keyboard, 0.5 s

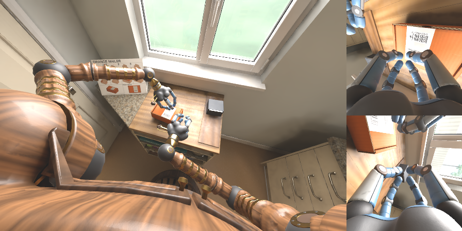R 71 652 393, 36 35 86, 75 -66 -5, 23, tips 0 -21 179, 22 0 179, 0 22 179, -22 0 179. L -14 693 529, 49 85 -20, -83 38 -41, 19, tips 0 21 180, 18 0 179, 0 -18 179, -19 0 180. Base. Camera 816, 0 84 54, 100 0 0

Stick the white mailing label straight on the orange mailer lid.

R> d18 r5 s1 k1 j1 L> a2 f30 s4 x3
